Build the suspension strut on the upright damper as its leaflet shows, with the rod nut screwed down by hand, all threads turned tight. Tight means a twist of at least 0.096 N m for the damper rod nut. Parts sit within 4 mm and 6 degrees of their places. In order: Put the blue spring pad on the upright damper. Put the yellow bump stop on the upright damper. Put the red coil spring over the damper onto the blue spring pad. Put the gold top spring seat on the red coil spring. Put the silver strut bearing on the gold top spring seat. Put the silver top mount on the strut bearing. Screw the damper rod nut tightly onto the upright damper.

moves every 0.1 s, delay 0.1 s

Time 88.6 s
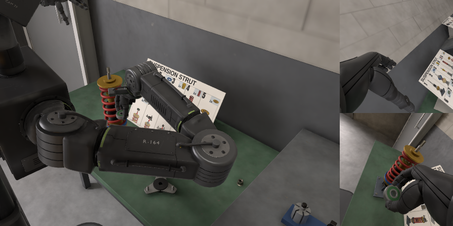C536 R465626434484599493460500592032t513517604i520561605m505562605r492535547l482535542e524601357 L409589539559581492419557487081t513510603i518411604m503410605r489410602l476412586e325604492

R486445533
R484451539e494461550
R482456544501500500500e489458550
R480463549501500499500
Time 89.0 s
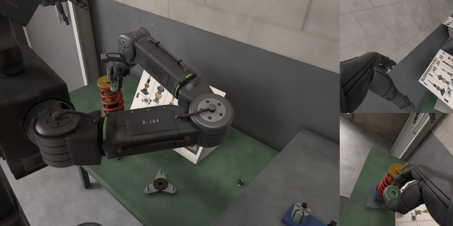C536 R460609446484598493460500592032t513517604i520561605m505562605r492535547l482535542e523588374 L409589539559581492419557487081t513510603i518411604m503410605r489410602l476412586e325604492

R479471552
R478483554
R479494552
R483506541
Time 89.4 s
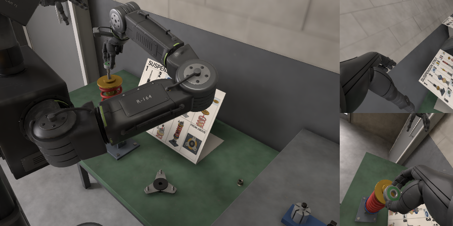C536 R453601465485599492460501591032t513517604i520561605m505562605r492535547l482535542e516580392 L409589539559581492419557487081t513510603i518411604m503410605r489410602l476412586e325604492

R489514527
R495513513
hold
R500502500502500500500
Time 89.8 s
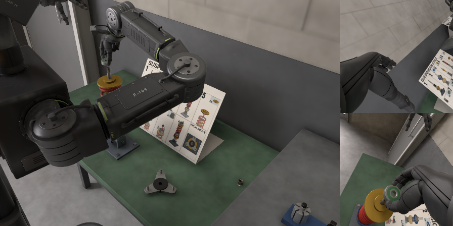C536 R450605472485599493460500592032t513517604i520561605m505562605r492535547l482535542e513581398 L409589539559581492419557487081t513510603i518411604m503410605r489410602l476412586e325604492

hold
hold
hold
R500505497501500499500
R499510497
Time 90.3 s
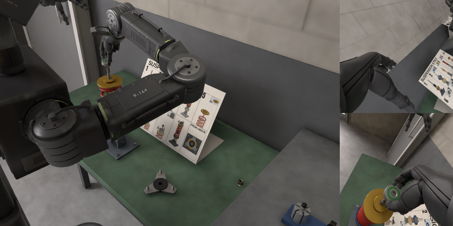C536 R450605472485599494460499592032t513517604i520561605m505562605r492535547l482535542e513582398 L409589539559581492419557487081t513510603i518411604m503410605r489410602l476412586e325604492

R499513497
R499514498500500499500e501503499
R500515498
R500517498
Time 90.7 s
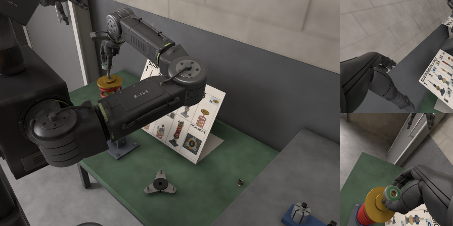C536 R450610472486599495460499592032t513517604i520561605m505562605r492535547l482535542e513583397 L409589539559581492419557487081t513510603i518411604m503410605r489410602l476412586e325604492

R500517498
R500518498
R500518498
R500518498
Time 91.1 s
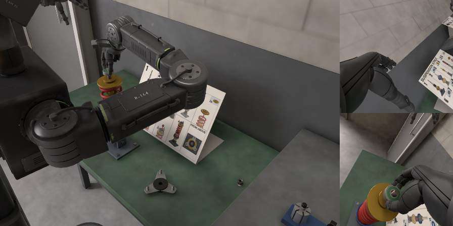C536 R450616472486599495460499592032t513517604i520561605m505562605r492535547l482535542e514587397 L409589539559581492419557487081t513510603i518411604m503410605r489410602l476412586e325604492

R500512499
hold
hold
hold
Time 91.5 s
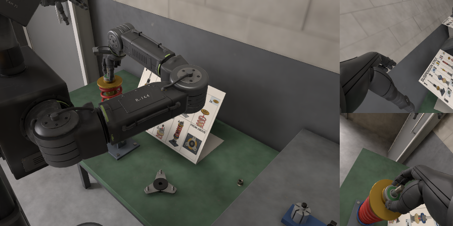C536 R450620472487599495460499592032t513517604i520561605m505562605r492535547l482535542e514588397 L409589539559581492419557487081t513510603i518411604m503410605r489410602l476412586e325604492

Rt501511498i499494499m500495499
Rt501500500i500500501m500499500
Rt500499500i500501500m500501500
Rt500499500i500502500m500502500
Rt500499500m500502500
R499500498t500498500i500503500m500503500
Rt500491500i500508500m500508500r500499503l500499503
Rt500488500i500511500m500511500l500499502
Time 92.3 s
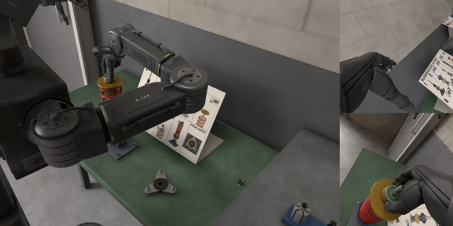C536 R450620472487599495460500592042t513512604i521566605m505567605r492535548l482535543e514588397 L409589539559581492419557487081t513510603i518411604m503410605r489410602l476412586e325604492

Rt500490500r500498504l501498505
Rt500495500r500499505l500499502
Ri499502500l501498503
Rl500499502
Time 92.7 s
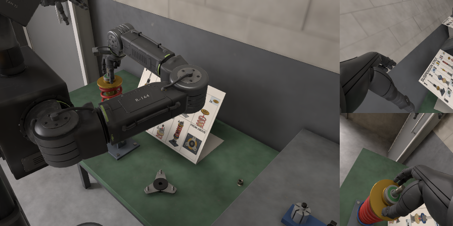C536 R449620472487599495460500592060t513503604i520575605m505576605r492533553l482533547e514588397 L409589539559581492419557487081t513510603i518411604m503410605r489410602l476412586e325604492

R501497499
R503491500r500500501l500500502
R504486500
R504482500
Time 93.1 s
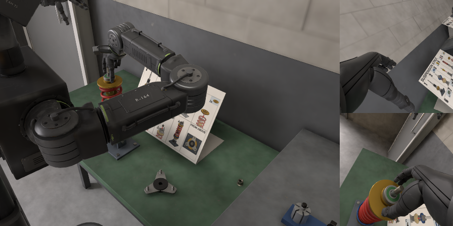C536 R450618472487599495460500592060t513503604i520575605m505576605r492533555l482532549e514588397 L409589539559581492419557487081t513510603i518411604m503410605r489410602l476412586e325604492

R505479500
R506473501
R506469501
R505470501
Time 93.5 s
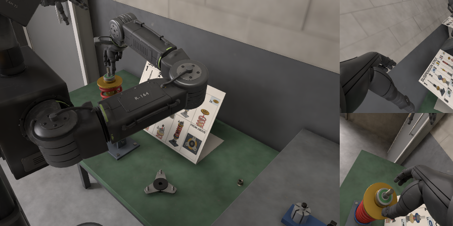C536 R452610473487599495460500592060t513503604i520575605m505576605r492533555l482532550e514584397 L409589539559581492419557487081t513510603i518411604m503410605r489410602l476412586e325604492

R503476500
hold
hold
R500498499
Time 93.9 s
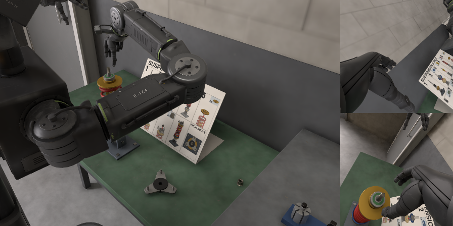C536 R453604473487599495460500592060t513503604i520575605m505576605r492533555l482532550e513581397 L409589539559581492419557487081t513510603i518411604m503410605r489410602l476412586e325604492

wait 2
Rt500505500i498503500m498494500r500498501l500500497
Ri498502500m498494501r499501505
Rm497495501r499501505
Ri499501500m499491498r499501505l501499498
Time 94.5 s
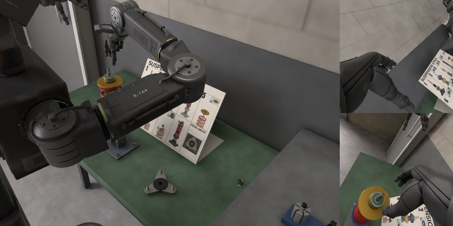C536 R453604473487599495460500592055t513506604i518577605m504571606r492533557l482532547e513581397 L409589539559581492419557487081t513510603i518411604m503410605r489410602l476412586e325604492

Rm500491498r500500504
Rm501491498r500500503
Ri500501500m501491497r500500503
Rm501491497r500499503
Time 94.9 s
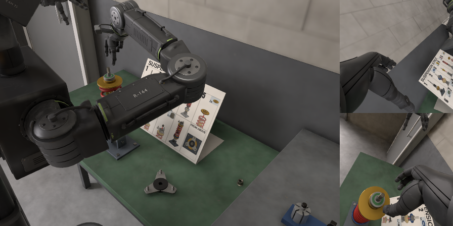C536 R453604473487599495460500592050t513507604i517578605m503561604r491533562l483531546e513581397 L409589539559581492419557487081t513510603i518411604m503410605r489410602l476412586e325604492

Rm500491497
Ri500501500m500492496r500499502
Rm500492496r500499503
Rm500492496
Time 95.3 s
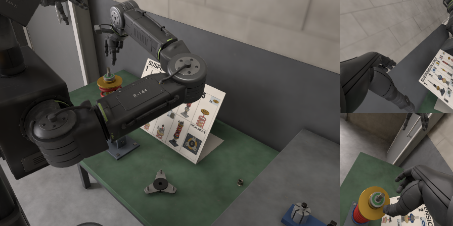C536 R453604473487599495460500592045t513508604i517579605m504550599r491532565l483531546e513581397 L409589539559581492419557487081t513510603i518411604m503410605r489410602l476412586e325604492

Ri500501500m500493495r500499503
Rm500493495r500499503
Rm501493495
Ri500501500m501494494r500500503
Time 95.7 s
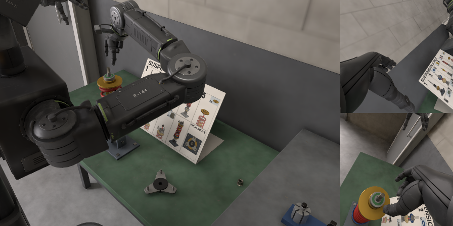C536 R453604473487599495460500592041t513508604i517580605m504541593r491531570l483531546e513581397 L409589539559581492419557487081t513510603i518411604m503410605r489410602l476412586e325604492

R500499498m500494494r500500503
Ri500501500m499494494
Ri500501500m500495494r500500503
Rm500495494
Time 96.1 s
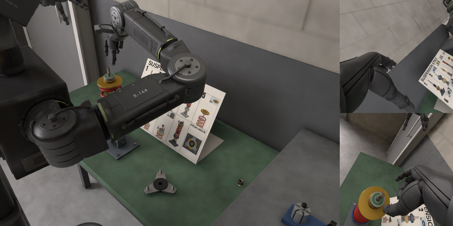C536 R453604473487599495460500592037t513508604i517581605m504534586r491531573l483531546e513581397 L409589539559581492419557487081t513510603i518411604m503410605r489410602l476412586e325604492

R500500498i500501500m501495493r500500503
Ri500501500m500496493
Ri500501500m500496493r500500503
R504496494500498500500i500501500m500496493
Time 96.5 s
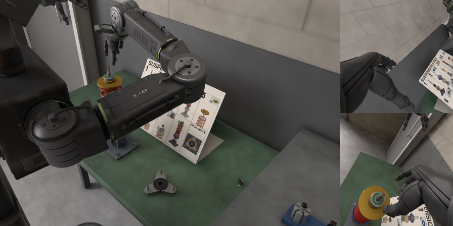C536 R453604473487599495460500592035t513508604i517583605m504528578r491531576l483531546e513581397 L409589539559581492419557487081t513510603i518411604m503410605r489410602l476412586e325604492

R510491486500494499500i500501500m500497493r500500503e506498489
R519487476501488498500m500497493e511495478
R526487467501482498500m500498494r500500503e514491468
R531491461502479498500m500499495e515491462
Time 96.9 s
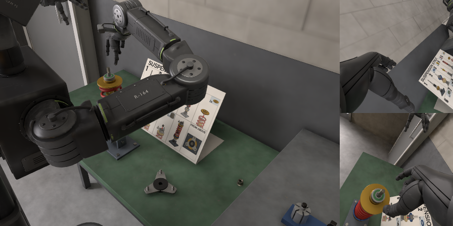C536 R457601469488599494452500588034t513508604i517584605m504524570r491531579l483531546e516580391 L409589539559581491419557487081t513510603i518411604m503410605r489410602l476412586e325604492

R534496458502477498500m500501497r500500503e515492457
R535503457502476497500m500501497r500500503e513497459
R535509457501476497500m500501498e511498458
R535516457501476497500m500501497r500501503e509500459
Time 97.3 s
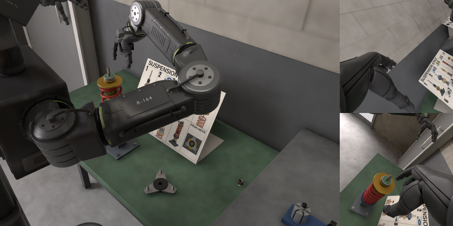C536 R468601455493600495431499572034t513508604i517584605m504525565r491531583l483531546e521578376 L409589539559581492419557487081t513510603i518411604m503410605r489410602l476412586e325604492

R535521457502476498500m500501498r500501503e508503458
R534529457502476498500m500501498r500501503e506505460
R534537457502477498500m500502498r500501503e505509460
R532544460502478498500r500501503e503509465
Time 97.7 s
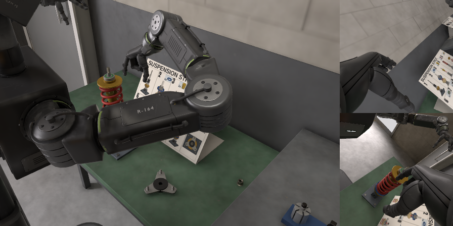C536 R480608441497600496414499551035t513508604i517584605m504526562r491532586l483531546e523580362 L409589539559581492419557487081t513510603i518411604m503410605r489410602l476412586e325604492

R529549463502480499500m500502498r500501503e502512469
R526554467501482499500m500502498r500501503e502517474
R522558471501485499500m500501498e501517480
R519561475501487499500m500502498e501519485
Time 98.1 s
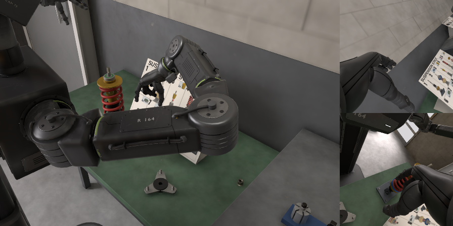C536 R490625430499600498405499530036t513508604i517584605m504528560r491533590l483531546e524585352 L409588539559581492419557487081t513510603i518411604m503410605r489410602l476412586e325604492

R516563479501489499500m500502498e501521489
R513564482501491499500m500502498e501524495 Le501501501
R510566485501493499500m500502498e501525498
R508567489501494499500m500502498
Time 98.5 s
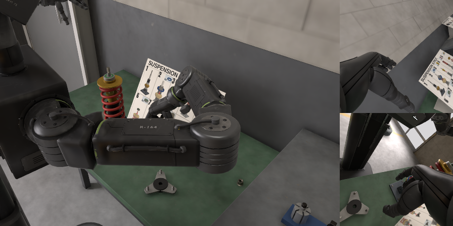C536 R496647423499600499402499518037t513508604i517584605m504531557r491533591l483531546e524593350 L409589539559581492419557487081t513510603i518411604m503410605r489410602l476412586e325604492

R506566492m500502498
R504566494500497499500m500502498
R502564495
R501557496
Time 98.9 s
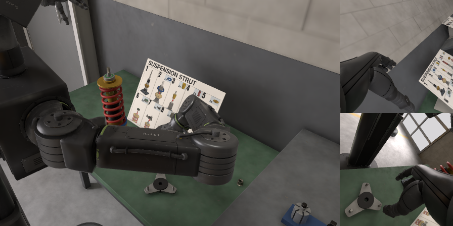C536 R498670421500600499401500513038t513508604i517584605m504533555r491533591l483531546e524603352 L409588539559581492419557487081t513510603i518411604m503410605r489410602l476412586e326604492

R500546498
R500531499501500500500
R499516499
hold
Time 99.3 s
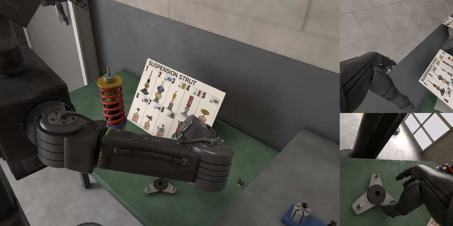C536 R498685420500600499401500513039t513508604i517584605m504534554r491533591l483531546e523610354 L409589539559581492419557487081t513510603i518411604m503410605r489410602l476412586e326604492

hold
hold
R499509499500499500500
R498517499500498500500
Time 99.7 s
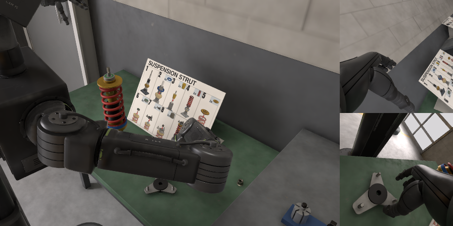C536 R498685420500600500401500513039t513508604i517584605m504534554r491533591l483531546e523610354 L409589539559581492419557487081t513510603i518411604m503410605r489410602l476412586e326604492

R498522499
R499520499
R499518499501499499500
R499517499
